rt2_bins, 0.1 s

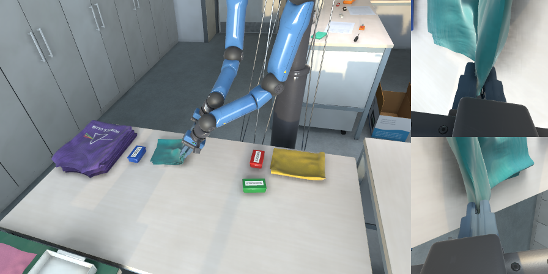R 480 -1 887, 47 -33 -82, 67 -46 58, 4. L 573 110 866, 47 -33 -82, -67 47 -57, 12. Base. Camera 823 1029 1713, -29 -72 -63, -90 43 -8

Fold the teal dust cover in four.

0 124 131 124 128 128 128 255 124 131 124 128 128 128 236 128 128 128
